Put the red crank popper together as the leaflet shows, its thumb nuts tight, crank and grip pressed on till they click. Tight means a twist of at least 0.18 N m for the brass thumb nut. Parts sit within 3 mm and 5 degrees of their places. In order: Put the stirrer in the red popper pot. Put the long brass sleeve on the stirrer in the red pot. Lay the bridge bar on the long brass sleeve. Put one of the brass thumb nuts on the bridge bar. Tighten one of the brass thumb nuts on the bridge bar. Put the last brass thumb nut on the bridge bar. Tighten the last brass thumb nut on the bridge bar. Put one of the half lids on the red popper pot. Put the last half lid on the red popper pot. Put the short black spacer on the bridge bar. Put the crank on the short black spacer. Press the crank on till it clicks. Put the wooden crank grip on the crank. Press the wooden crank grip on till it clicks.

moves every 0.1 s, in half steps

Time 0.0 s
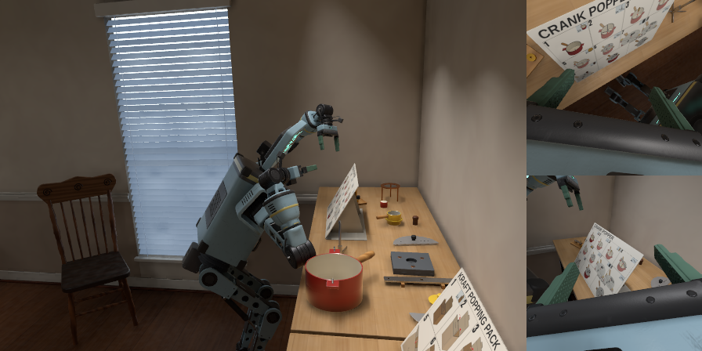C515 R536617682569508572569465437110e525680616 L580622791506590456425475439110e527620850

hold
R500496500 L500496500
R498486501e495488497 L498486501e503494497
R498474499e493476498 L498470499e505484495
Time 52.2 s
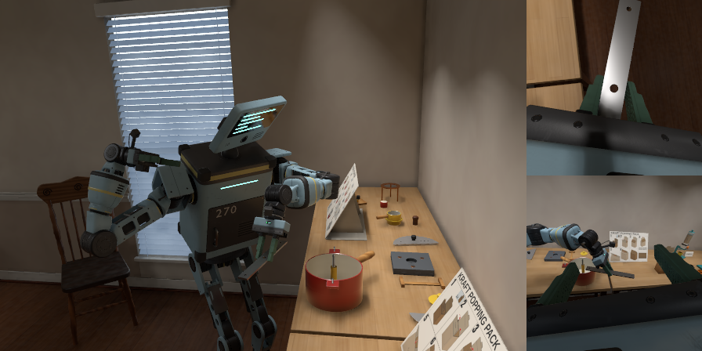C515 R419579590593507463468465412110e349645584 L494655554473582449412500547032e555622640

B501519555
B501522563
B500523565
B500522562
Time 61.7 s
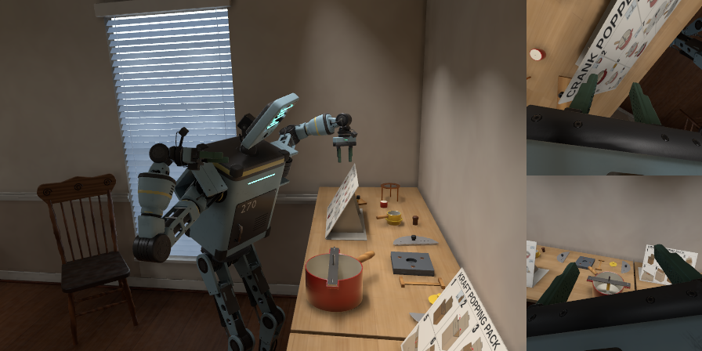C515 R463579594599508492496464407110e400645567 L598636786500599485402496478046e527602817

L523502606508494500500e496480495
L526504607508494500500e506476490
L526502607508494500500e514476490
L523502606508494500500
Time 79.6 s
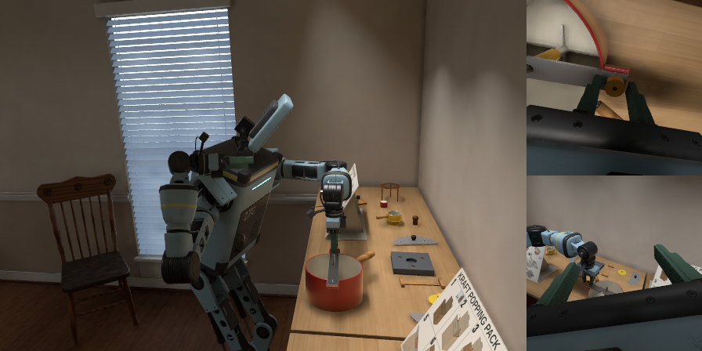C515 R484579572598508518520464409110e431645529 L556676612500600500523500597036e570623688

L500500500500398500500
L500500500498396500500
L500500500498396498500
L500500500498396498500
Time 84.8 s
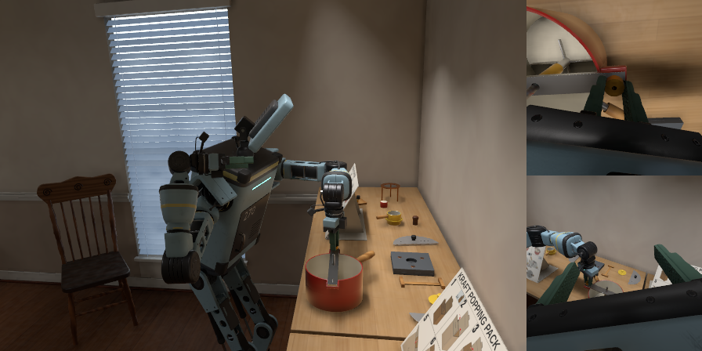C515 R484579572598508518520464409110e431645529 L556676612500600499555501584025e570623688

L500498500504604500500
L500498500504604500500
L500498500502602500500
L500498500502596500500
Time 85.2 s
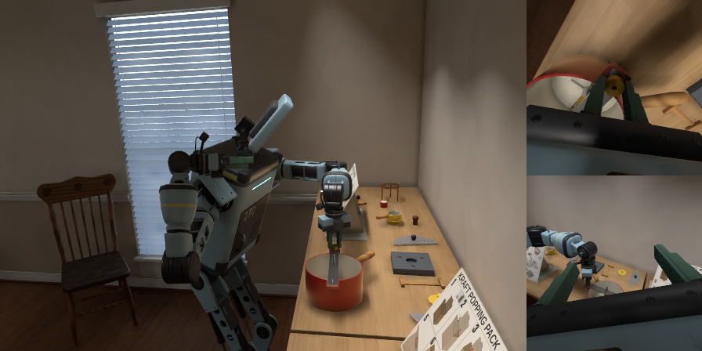C515 R484579572598508518520464409110e431645529 L556676612500600500598500521025e570623688

L500498500502560500500
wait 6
L500496500
hold
hold
L500496500500502500511
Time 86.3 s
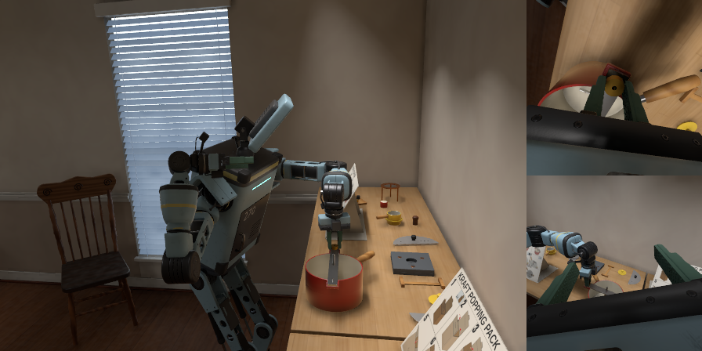C515 R484579572598508519520464409110e431645529 L556676612500600500600500504025e570623688

hold
L500498500
hold
L500502500502476500500
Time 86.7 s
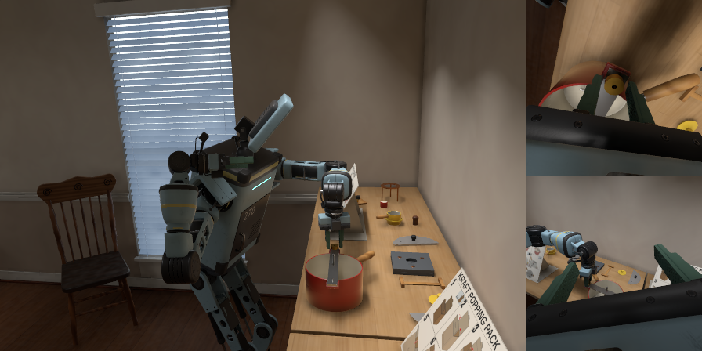C515 R484579572598508518520464409110e431645529 L556676612500600500600500503036e570623688

L500502500500434498500
L500500500500406498500
L500500500498398500500
L500500500498398500500
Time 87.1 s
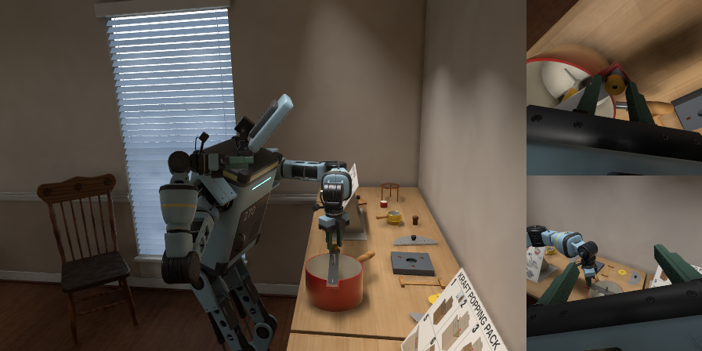C515 R484579572598508518520464409110e431645529 L556676612500600500580500560036e570623687

L500500502498396500500
L500500500498396500500e500494500
L500500500500398500500
L500500500500398498500
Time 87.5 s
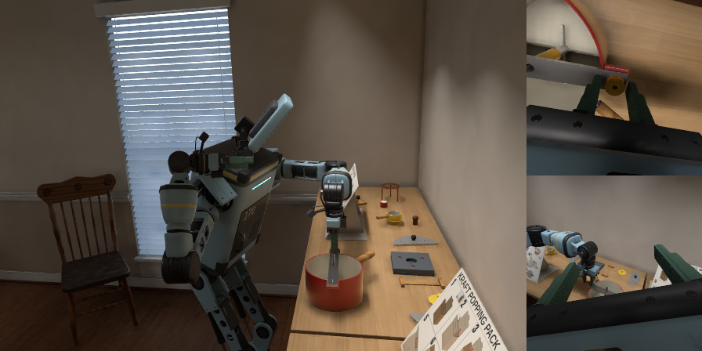C515 R484579572598508518520464409110e431645529 L556676612500600500514500599036e570623688

L500500500498396498500
L500500500498396500500
L500500500498396500500
L500500500498398500500
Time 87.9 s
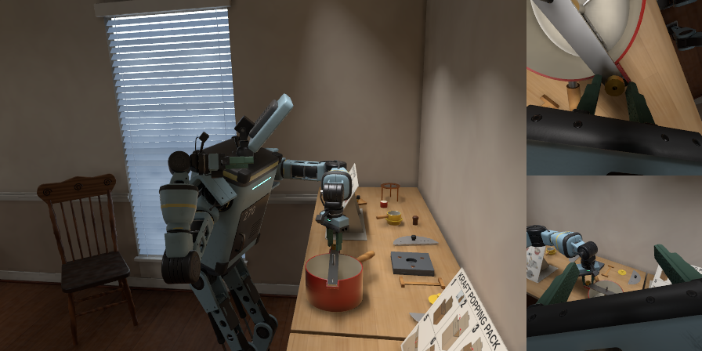C515 R484579572598508518520464409110e431645529 L556676612500600500439500580036e570623688

L500500500498398498500
L500500500500396498500
L500500500500396500500
L500500500498398500500
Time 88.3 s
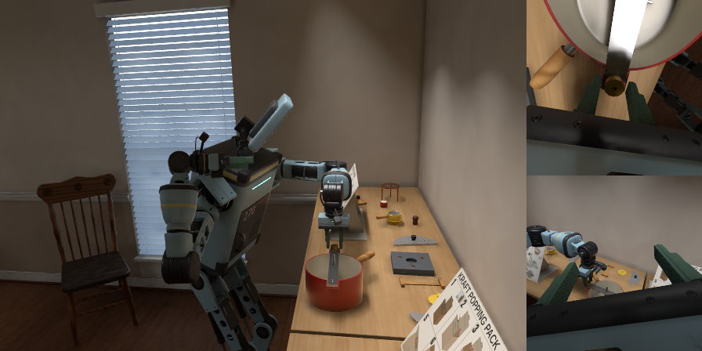C515 R484579572598508518520464409110e431645529 L556676612500600500403500523036e570623687

L500500500498398500500
L500498500498396500500
L500500500500396498500
L500500500500398498500
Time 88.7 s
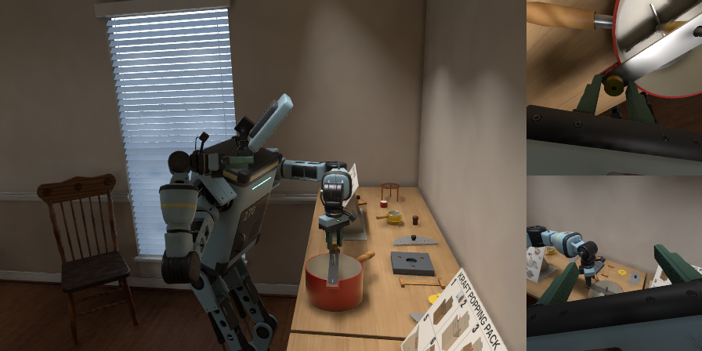C515 R484579572598508518520464409110e431645529 L556676612500600500420500440036e570624687

L500500500498398500500
L500500500498396500500
L500500500500396500500
L500500500500396498500e500494498
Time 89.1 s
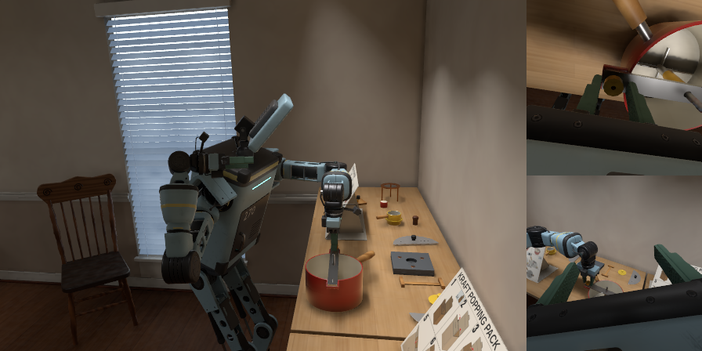C515 R484579572598508518520464409110e431645529 L556676612500600500486500401036e570624687

L500500500500398498500
L500500500498398500500
L500498500498396500500
L500500502500420500500
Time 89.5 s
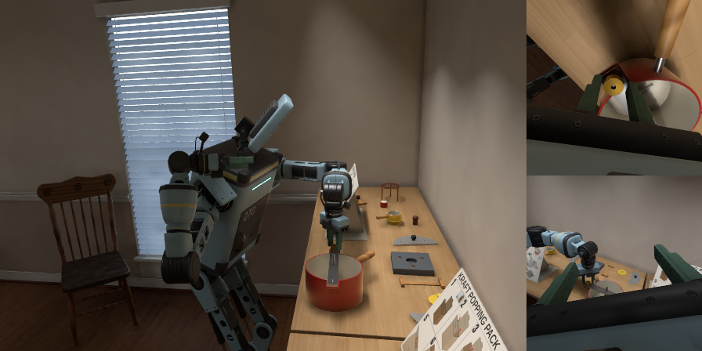C515 R484579572598508518520464409110e431645529 L556676612500600500560500420036e570624687

L500500500500462500500
hold
hold
L500500500500500500481
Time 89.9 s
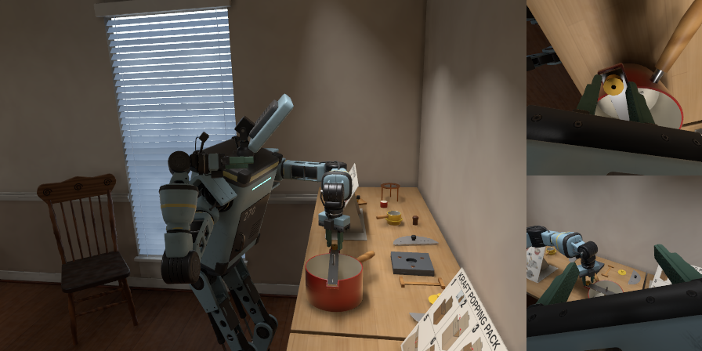C515 R484579572598508518520464409110e431645529 L556676612500600500573500432036e570624687

hold
hold
hold
L500500500500524500500
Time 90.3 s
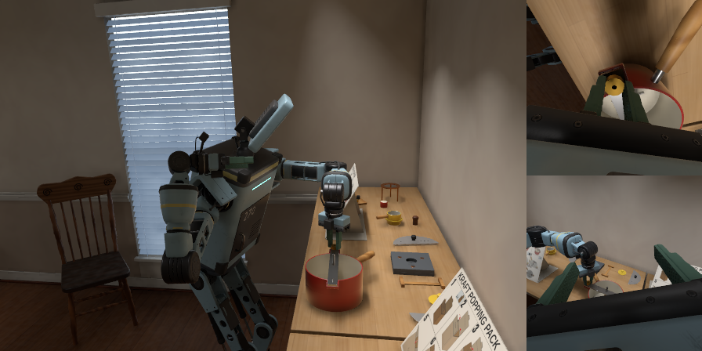C515 R484579572598508518520464409110e431645529 L556676612500600501573501432025e570624687

L500500500500566500491
L500500500500594500500
L500500498502602500500
L502500498502602500500
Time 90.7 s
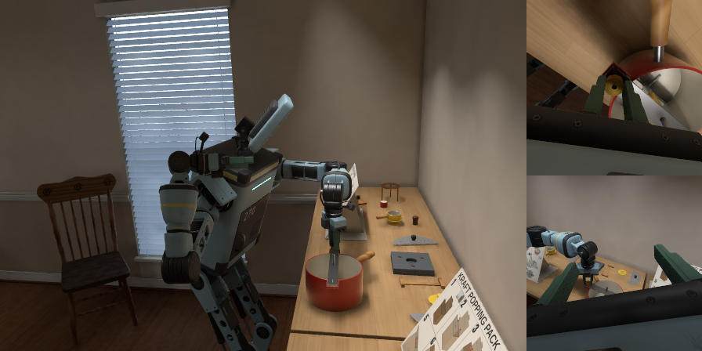C515 R484579572598508518520464409110e431645529 L556676612500600500529500404025e570624687

L502500498502604500500
L502500498502604500500
L502500498502602502500
L502500498502602500500
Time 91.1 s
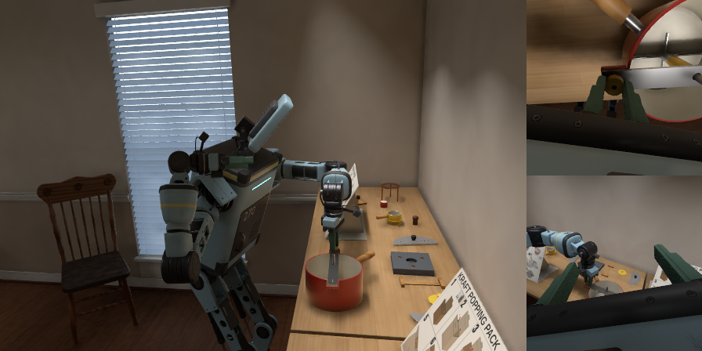C515 R484579572598508518520464409110e431645529 L556676612500600500445500417025e570624688

L500500498502604500500
L500500498502604500500
L500500498502604500500
L500500498502604500500
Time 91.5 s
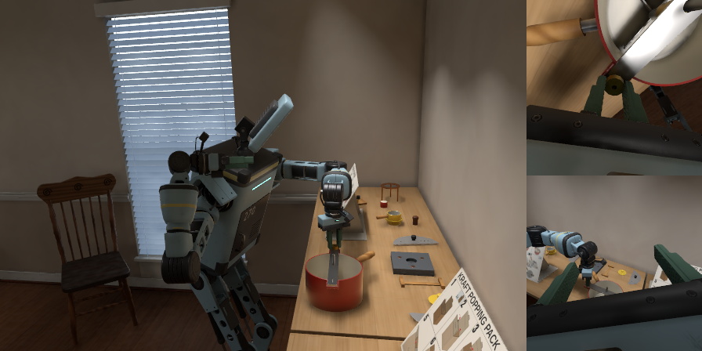C515 R484579572598508518520464409110e431645529 L556676612500600500402500480025e570623688

L500500498502602500500
L500500498502602500500
L500500498502604500500
L500500498502604500500
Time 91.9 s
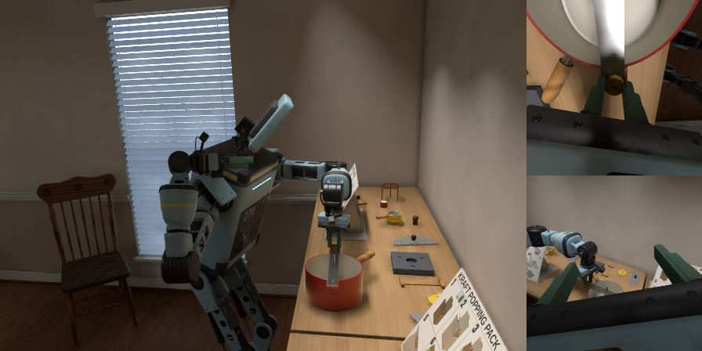C515 R484579572598508518520464409110e431645529 L556676612500600500416500555025e570623688

L500500498502604502500
L500500498502604502500
L500500498502604502500
L500500498502602502500
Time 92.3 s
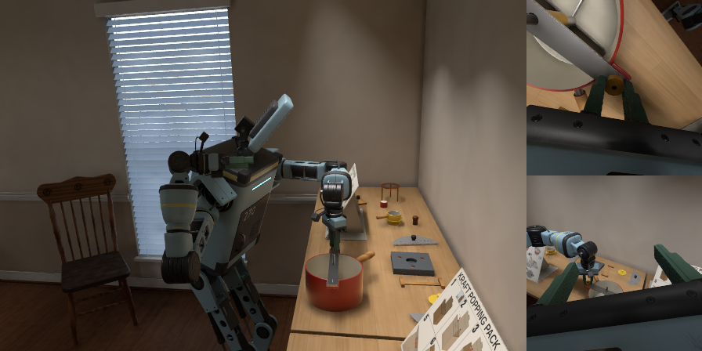C515 R484579572598508518520464409110e431645529 L556676612500600500480500598025e570623688

L500500498502604502500
L500500498502604500500
L500500498502602500500
L500500498504602500500
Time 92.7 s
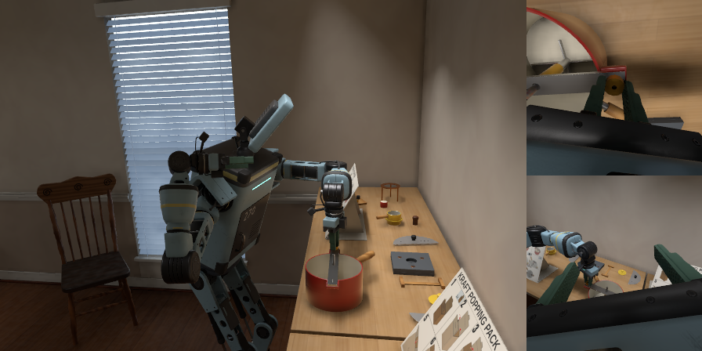C515 R484579572598508518520464409110e431645529 L556676612500600499555501583025e570623688

L500498498504604500500
L500498500502604500500
L500498500502604500500
L500498500502580500500
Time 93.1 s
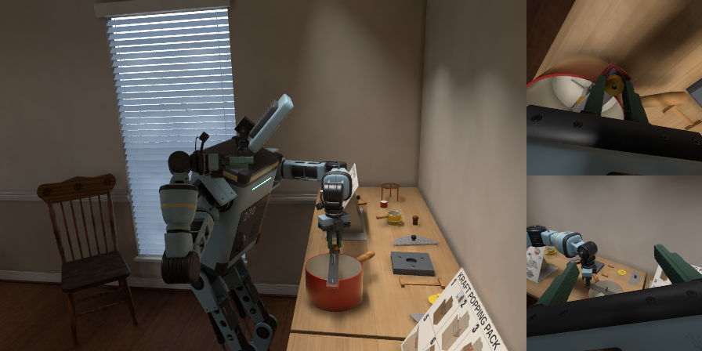C515 R484579572598508518520464409110e431645529 L556676612500600500596500529025e570623688

L500498500502538500500
hold
hold
L500498500500500500511
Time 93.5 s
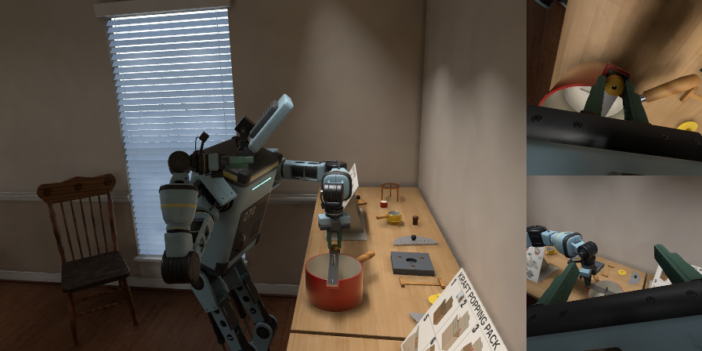C515 R484579572598508518520464409110e431645529 L556676612500600500600500503025e570623688

hold
L500500500
hold
L500502500500492500500
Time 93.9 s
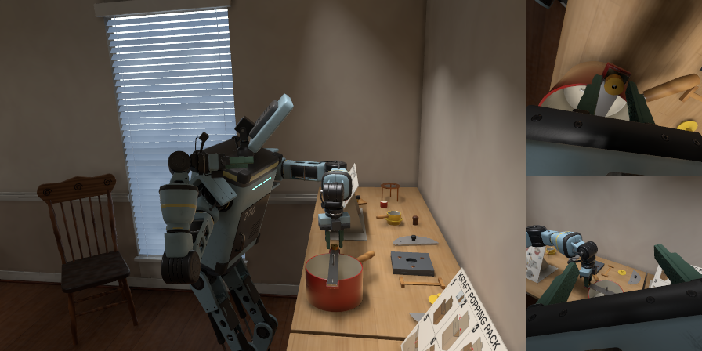C515 R484579572598508518520464409110e431645529 L556676612500600500600500504036e570623688

L500500500500456500500
L500500500500418498500
L500500500500400498500
L500500500498398500500
